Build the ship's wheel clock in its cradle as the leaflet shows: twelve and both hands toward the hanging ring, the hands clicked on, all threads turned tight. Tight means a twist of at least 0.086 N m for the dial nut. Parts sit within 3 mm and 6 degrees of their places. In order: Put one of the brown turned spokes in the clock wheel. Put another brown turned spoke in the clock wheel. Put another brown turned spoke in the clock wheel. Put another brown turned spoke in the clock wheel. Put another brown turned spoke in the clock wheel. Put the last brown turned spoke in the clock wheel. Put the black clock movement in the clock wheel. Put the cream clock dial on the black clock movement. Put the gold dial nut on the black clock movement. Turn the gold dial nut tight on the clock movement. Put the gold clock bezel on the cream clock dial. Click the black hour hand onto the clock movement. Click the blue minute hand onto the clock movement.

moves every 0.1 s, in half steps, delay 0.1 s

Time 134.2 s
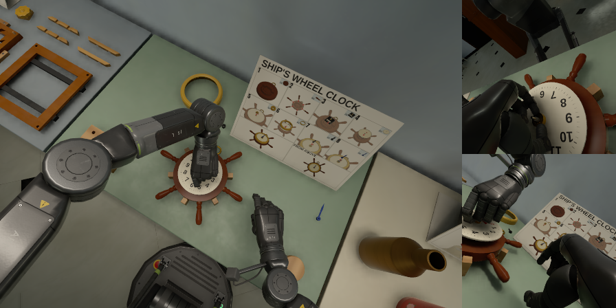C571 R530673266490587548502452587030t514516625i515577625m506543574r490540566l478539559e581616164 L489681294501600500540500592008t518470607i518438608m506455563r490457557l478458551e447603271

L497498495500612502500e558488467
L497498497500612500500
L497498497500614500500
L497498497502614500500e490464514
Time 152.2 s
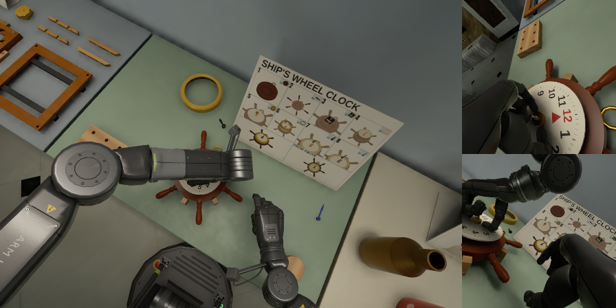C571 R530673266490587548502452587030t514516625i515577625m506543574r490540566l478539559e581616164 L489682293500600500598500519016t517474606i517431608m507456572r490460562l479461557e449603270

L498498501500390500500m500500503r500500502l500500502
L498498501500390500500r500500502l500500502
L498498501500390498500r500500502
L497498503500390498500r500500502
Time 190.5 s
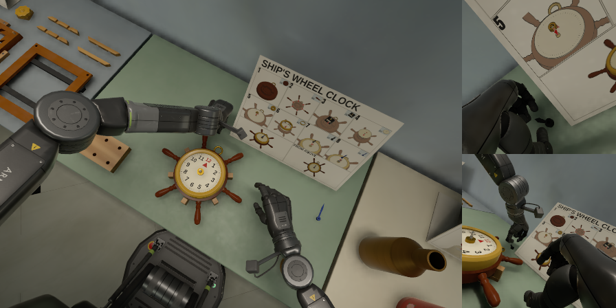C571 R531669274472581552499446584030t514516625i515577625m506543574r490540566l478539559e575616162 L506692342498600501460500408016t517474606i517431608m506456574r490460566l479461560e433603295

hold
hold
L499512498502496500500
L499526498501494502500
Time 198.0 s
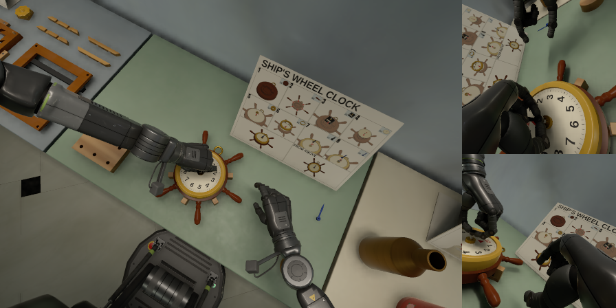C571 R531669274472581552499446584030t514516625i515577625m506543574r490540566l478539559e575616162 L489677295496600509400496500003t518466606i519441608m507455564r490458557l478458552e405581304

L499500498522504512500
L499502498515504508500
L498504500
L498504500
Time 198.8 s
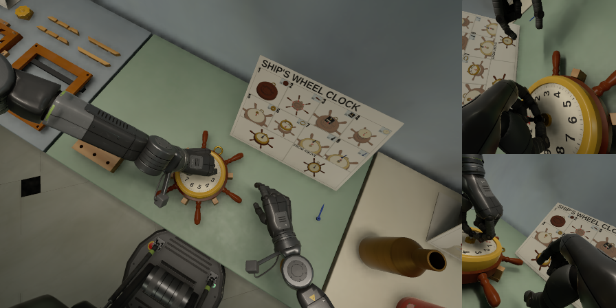C571 R531669274472581552499446584030t514516625i515577625m506543574r490540566l478539559e575616162 L489678295491598520400491502003t518466606i519442608m507455564r490458557l478458552e408582304

L497502497497498497500
L497504497
L497508497
L499508498t500497499i500504497r500499500
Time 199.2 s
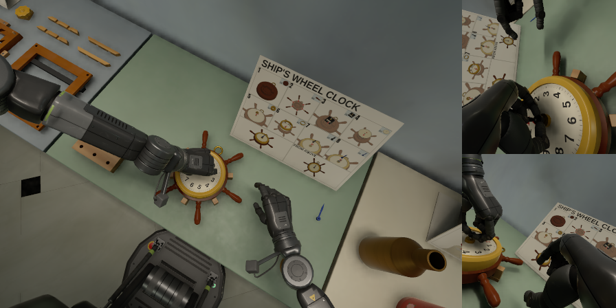C571 R531669274472581552499446584030t514516625i515577625m506543574r490540566l478539559e575616162 L489679295492598518400492501003t517466606i519441608m507455564r490458557l478458552e407583304

L498508500
hold
hold
hold
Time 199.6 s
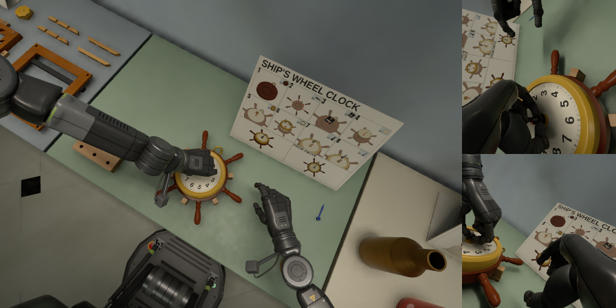C571 R531669274472581552499446584030t514516625i515577625m506543574r490540566l478539559e575616162 L489680295492598518400492501003t517467606i519442606m507455564r490458557l478458552e407584304

Lt501498499i501503499
Lt500499500i500501500
Lt500501500i500499500
Lt500502500
Lt500502500i500498500
Lt500503500i500497500
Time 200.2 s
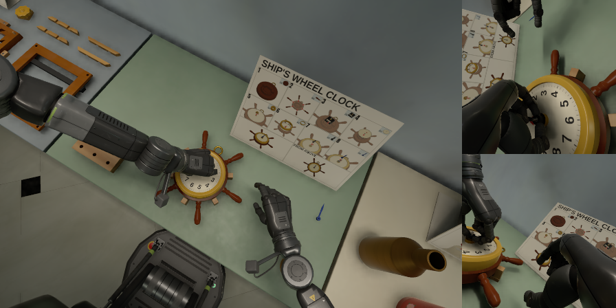C571 R531669274472581552499446584030t514516625i515577625m506543574r490540566l478539559e575616162 L489680295492598518400492501005t517468606i519441606m507455564r490458557l478458552e407584304

hold
Lt500501500i499497501
L499496498
L499488498
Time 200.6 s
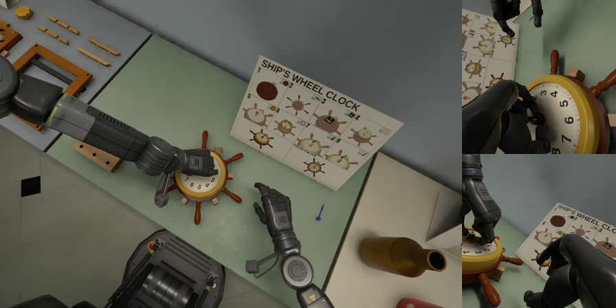C571 R531669274472581552499446584030t514516625i515577625m506543574r490540566l478539559e575616162 L489680295492598518400492501009t517470606i518438606m507455564r490458557l478458552e407584304

L498480500498498500500m500500501r500500501l500500501
L498480501491494496500i500499501m500501505r500502503l500500503
L498490501482490489500m500501507r500502504l501502505
L497494503477488486500t501500500m500501507r500500502l500501503
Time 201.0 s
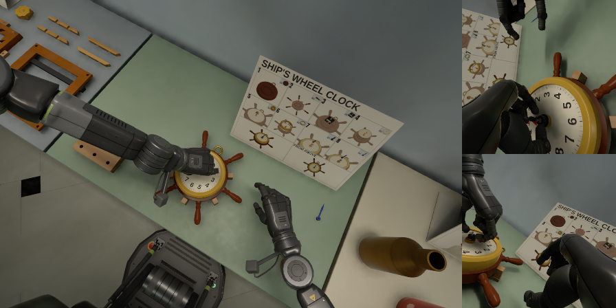C571 R531669274472581552499445584030t514516625i515577625m506543574r490540566l478539559e575616162 L489677295494599513400494498009t517470606i518437607m507456567r490459560l478459554e404583304

L497496503478488488500m500500505r500500502
L498496501487492493500r500500502l500500502
L498498500495498497500
Lr500500502
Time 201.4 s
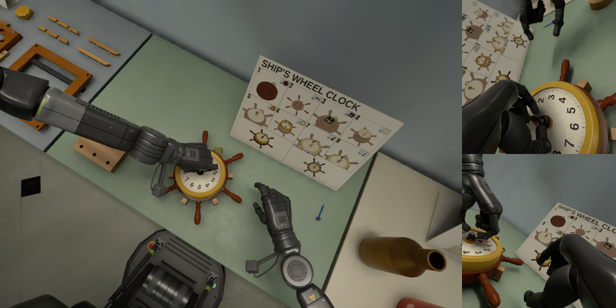C571 R531669274472581552499446584030t514516625i515577625m506543574r490540566l478539559e575616162 L489677295500600500400500492009t518470606i518436607m507457574r490459563l478460557e401583304

Lt500497500i500502500r500501503l501501502
Lt500495500i500504500
Li500505500r500500502
Lt500497500i501505500
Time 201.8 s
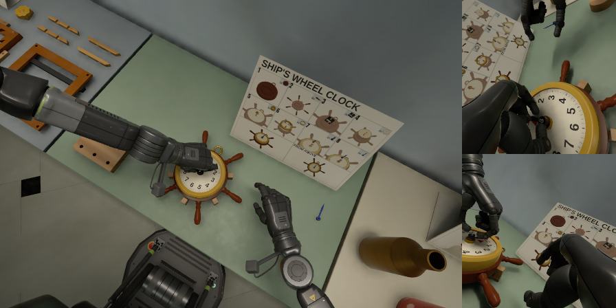C571 R531669274472581552499446584030t514516625i515577625m506543574r490540566l478539559e575616162 L489677295501600500400501492003t518466607i518440608m507457574r490460566l479461559e402583304

Li501505500
Lt500498500i501505500
Lt500498500i500505500
Lt500497500i500505500
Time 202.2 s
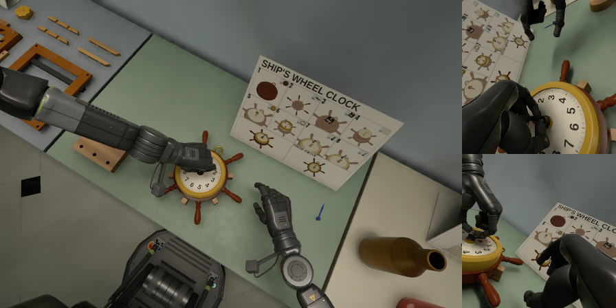C571 R531669274472581552499446584030t514516625i515577625m506543574r490540566l478539559e575616162 L489677295501600500400501492000t518464607i519445608m507457574r490460566l479461560e402583304

Lt500497500i500501500
Lt500497500i500499500
Lt500500499i500501499
Lt500499498i501504498m500500499r500500499l500500499
Lt500498498i501506498m500500497r500500497l500500497
Lt500498499i500503499
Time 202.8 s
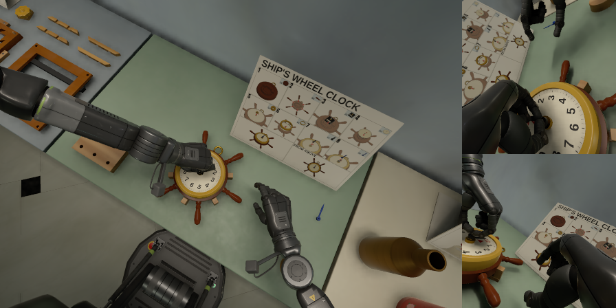C571 R531669274472581552499446584030t514516625i515577625m506543574r490540566l478539559e575616162 L489677295501600500400501492000t518462606i519447608m507456573r490460565l479461558e402583304

Lm500500497r500500497l501500497
L497498497500500498500t501497498i501504497m500500497r500500497
L497500497500500484500r500499498l500499498
L497502497499500473500t501496498i501505497l500499500
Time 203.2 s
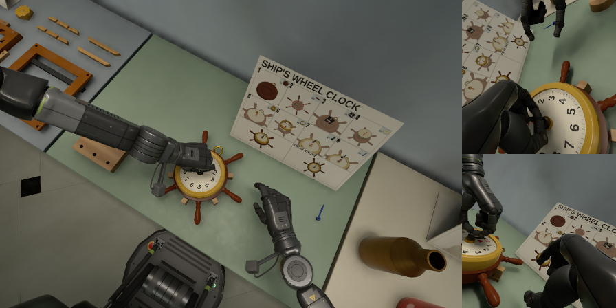C571 R531669274472581552499446584030t514516625i515577625m506543574r490540566l478539559e575616162 L489677295505600500400505492000t518462605i519448608m507456569r490460561l479461555e398586303

L494506499497500479500
L496512499499500489500t501495498i501506497
Lt501494498
Li501507497
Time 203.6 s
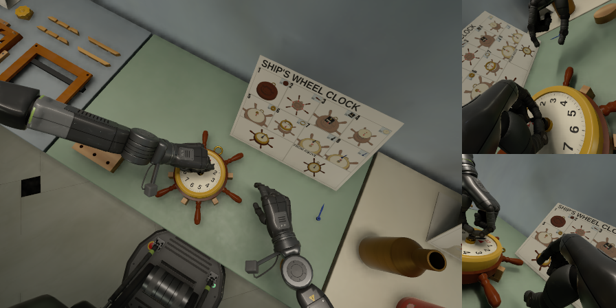C571 R531669274472581552499446584030t514516625i515577625m506543574r490540566l478539559e575616162 L489677295515599499401515492000t517462605i519447607m507456568r490459561l479460556e392592302

hold
Lt501492497i501508496r500500499l500500499
L496510499
L496510499500494502500t502491496i502509495m500500499
L496510499500488502500
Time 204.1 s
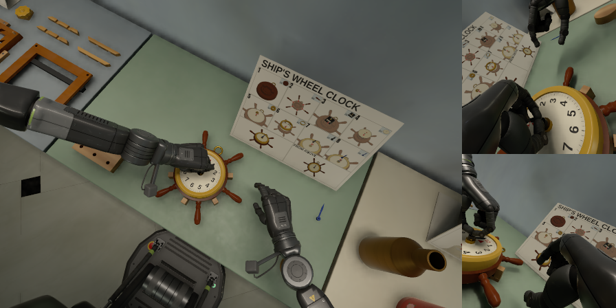C571 R531669274472581552499445584030t514516625i515577625m506543574r490540566l478539559e575616162 L489677295515599499402515492000t517462605i519447607m507456568r490459561l479460555e392593302

L496510499500486500500t502490495i502511494r499499499l500500499
L496510499500486500500
Lt502489495m500500499r500499499
Lt502488494i502512493r500500499
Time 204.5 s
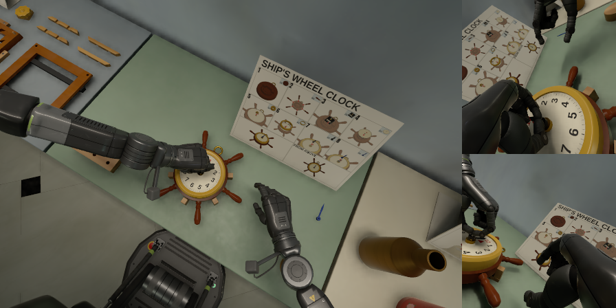C571 R531669274472581552499445584030t514516625i515577625m506543574r490540566l478539559e575616162 L489677295515599501403515482000t518462605i520448607m507456568r490458560l478460554e389598301

hold
Lt502487494i502513492m500499499r500500499l501499499
hold
L496514499t503486493i503514491m500499498r500499499l500499499
L496518499
L496520499t503485492i503515490r500500499
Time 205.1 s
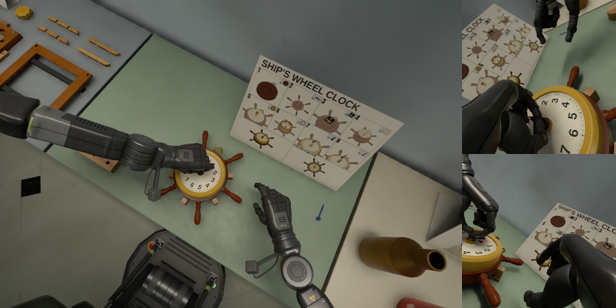C571 R531669274472581552499445584030t514516625i515577625m506543574r490540566l478539559e575616162 L489677295516599501403515482000t517462605i519447607m507455565r490458558l478459553e389598301

hold
Lt503484491i504516489m500500499r500500499l500500499
hold
L496514499500498502500t503483491i504517489r500499499
